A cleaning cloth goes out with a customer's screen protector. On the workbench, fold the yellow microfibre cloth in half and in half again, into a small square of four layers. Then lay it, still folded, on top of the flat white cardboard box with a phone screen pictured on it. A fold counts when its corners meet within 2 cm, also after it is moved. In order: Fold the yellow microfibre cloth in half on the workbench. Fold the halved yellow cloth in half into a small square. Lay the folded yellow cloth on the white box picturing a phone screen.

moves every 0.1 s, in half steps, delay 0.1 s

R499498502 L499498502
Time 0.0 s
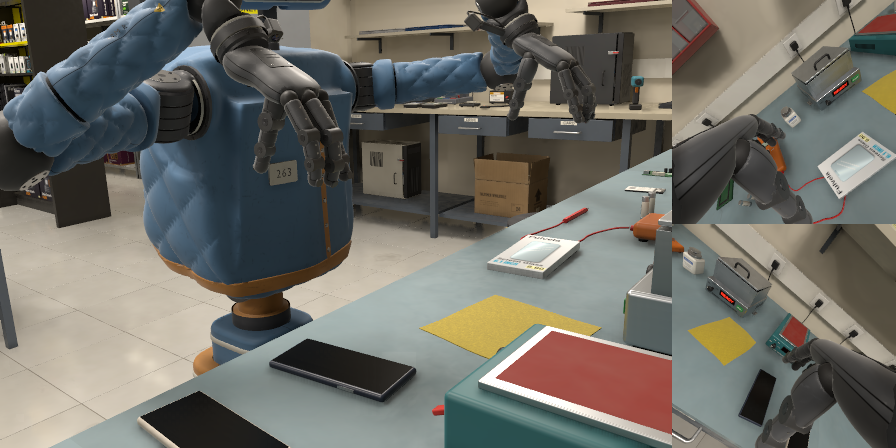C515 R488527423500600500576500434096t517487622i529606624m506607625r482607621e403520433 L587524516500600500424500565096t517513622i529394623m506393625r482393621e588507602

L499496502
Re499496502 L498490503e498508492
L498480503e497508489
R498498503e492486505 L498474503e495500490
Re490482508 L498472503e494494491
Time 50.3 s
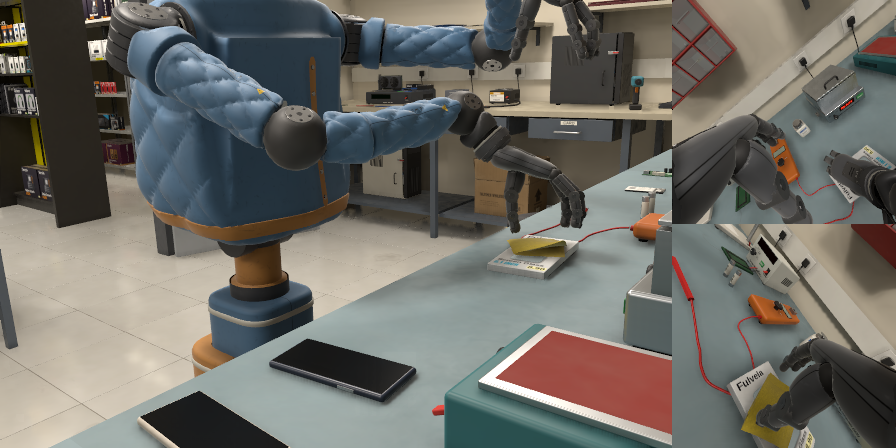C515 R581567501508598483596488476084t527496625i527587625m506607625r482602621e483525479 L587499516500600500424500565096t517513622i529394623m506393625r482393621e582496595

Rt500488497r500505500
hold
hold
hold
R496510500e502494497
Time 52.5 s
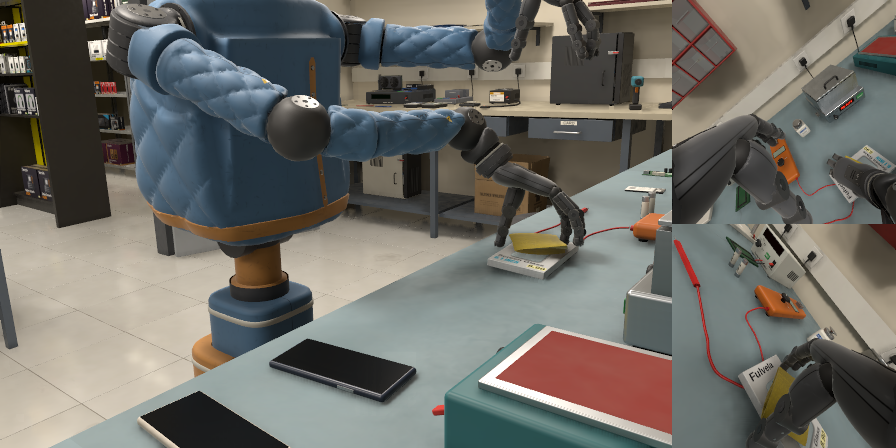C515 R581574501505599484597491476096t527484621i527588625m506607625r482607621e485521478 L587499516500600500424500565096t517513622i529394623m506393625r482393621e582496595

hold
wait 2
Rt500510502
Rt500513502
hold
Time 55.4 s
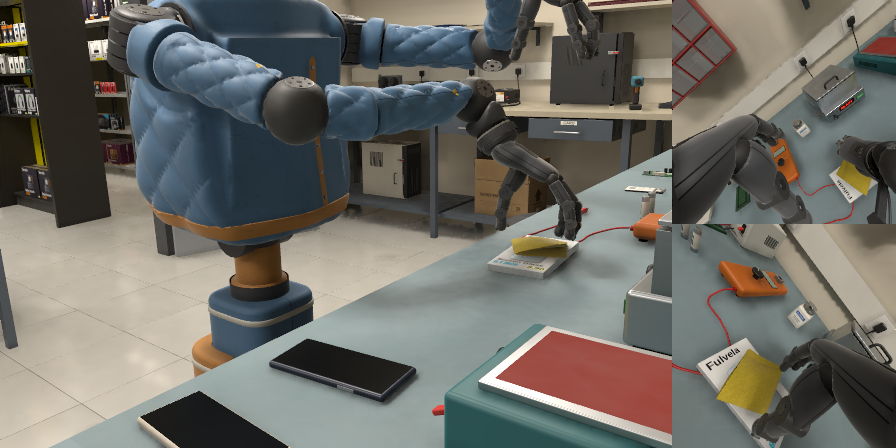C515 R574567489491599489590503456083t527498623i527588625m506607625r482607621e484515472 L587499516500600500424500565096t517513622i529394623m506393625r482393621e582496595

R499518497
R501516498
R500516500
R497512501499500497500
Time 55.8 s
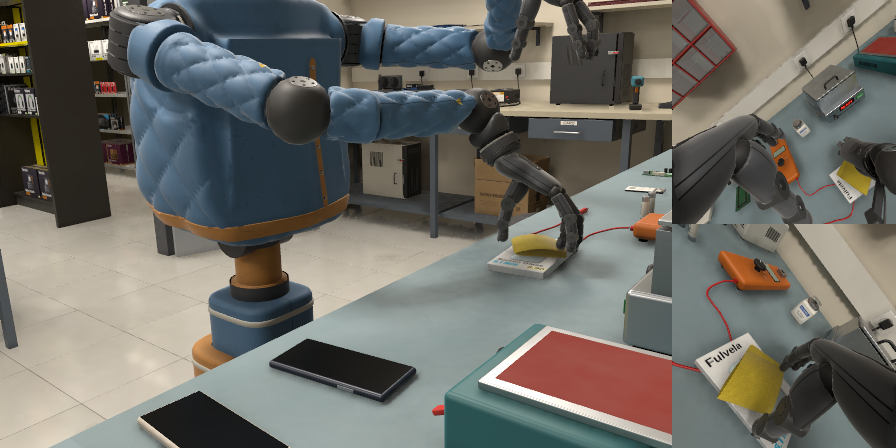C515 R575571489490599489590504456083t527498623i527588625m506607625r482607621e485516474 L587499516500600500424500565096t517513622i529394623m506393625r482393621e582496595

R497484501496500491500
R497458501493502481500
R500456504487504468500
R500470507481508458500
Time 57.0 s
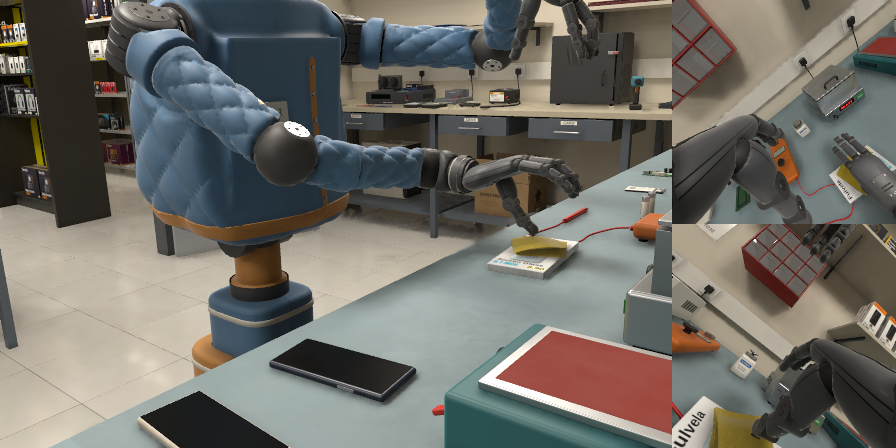C515 R581559492559563449548422459083t527498623i527588625m506607625r482607621e479533480 L587499516500600500424500565096t517513622i529394623m506393625r482393621e582496595

hold
hold
hold
R484476483502490504500
R466456467506480506500
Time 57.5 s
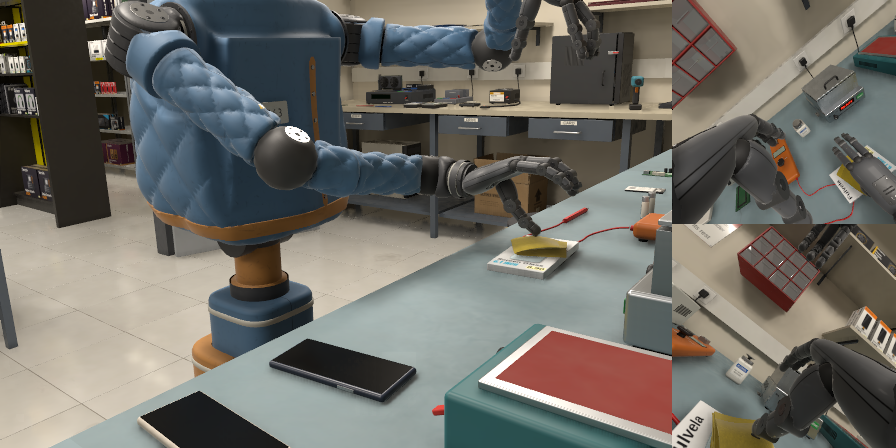C515 R581559491560562449548421461083t527498623i527588625m506607625r482607621e477532477 L587499516500600500424500565096t517513622i529394623m506393625r482393621e582496595

R443462455506474509500
R427474455505470508500e417470395
R420482455505468508500e407462400
R420484455505468508500e400458410
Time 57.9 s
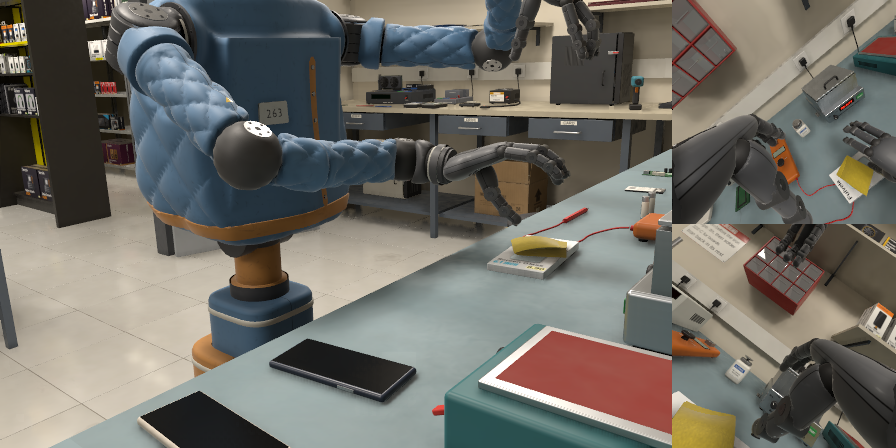C515 R569552482565567465560426469083t527498623i527588625m506607625r482607621e460525454 L587499516500600500424500565096t517513622i529394623m506393625r482393621e582496595

R421484456505468508500e395454423
R426486459503470507500e399454440
R455488474502482504500
R484496492
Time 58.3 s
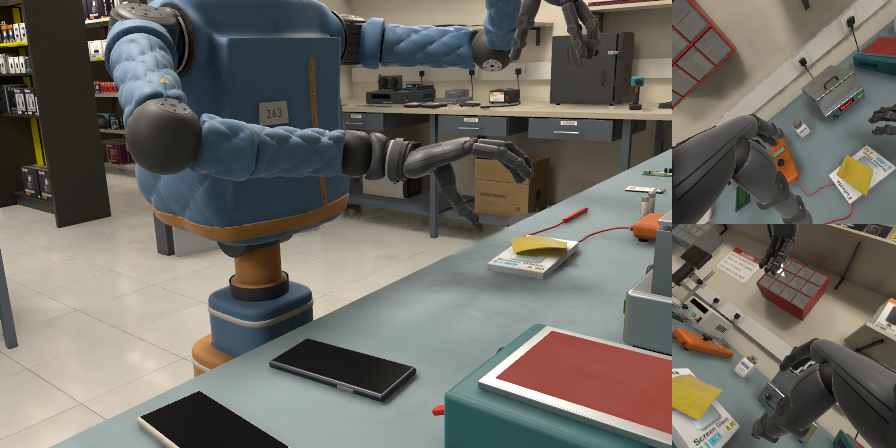C515 R553549473568571481569430482083t527498623i527588625m506607625r482607621e440517441 L587499516500600500424500565096t517513622i529394623m506393625r482393621e582496595

hold
hold
hold
hold
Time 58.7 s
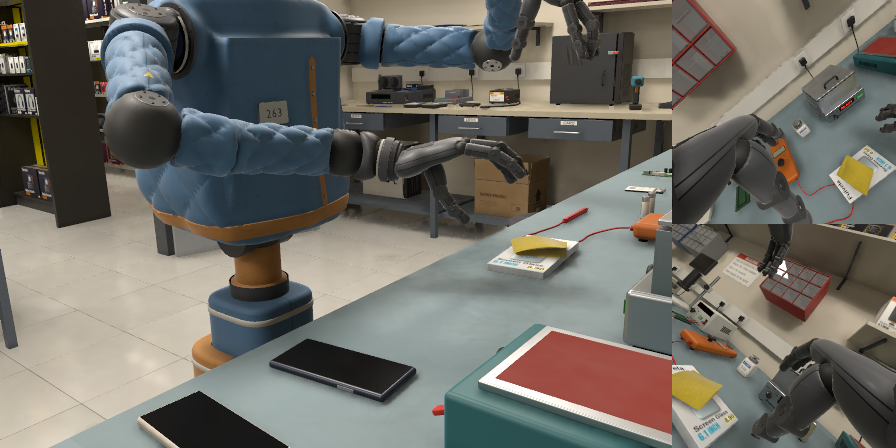C515 R552549473567572482569430482083t527498623i527588625m506607625r482607621e440517441 L587499516500600500424500565096t517513622i529394623m506393625r482393621e582496595

hold
hold
hold
hold
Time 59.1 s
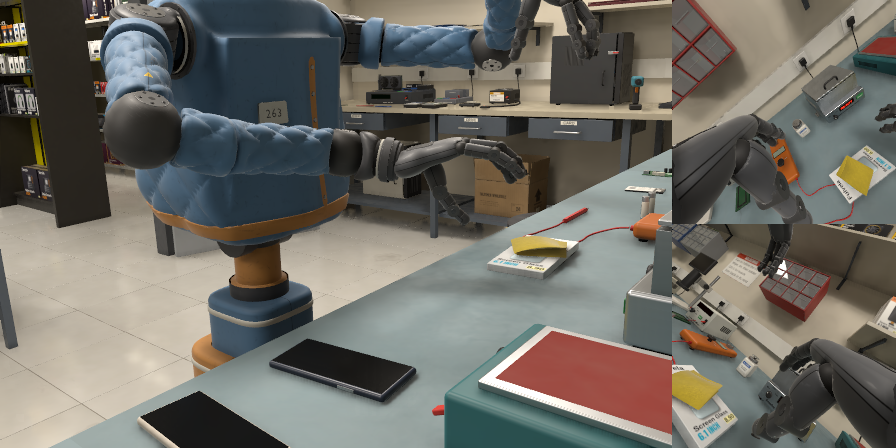C515 R552549473567572482569430482083t527498623i527588625m506607625r482607621e440517441 L587499516500600500424500565096t517513622i529394623m506393625r482393621e582496595

hold
hold
hold
hold
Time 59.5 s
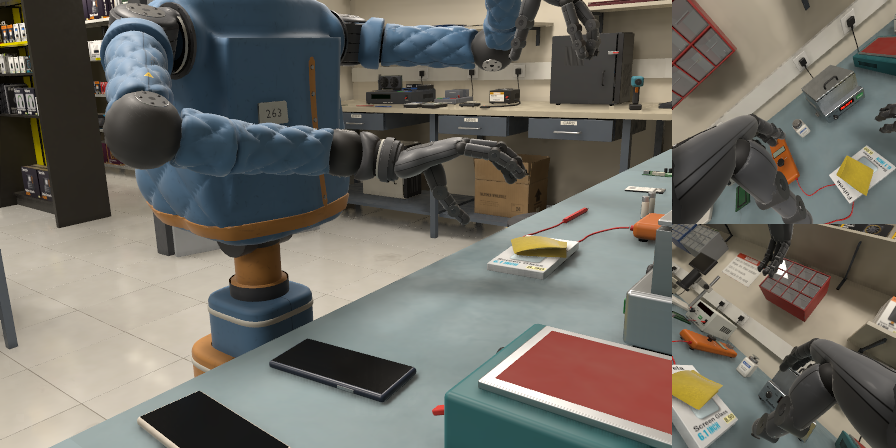C515 R552549473567572482569430482083t527498623i527588625m506607625r482607621e440517441 L587499516500600500424500565096t517513622i529394623m506393625r482393621e582496595

done
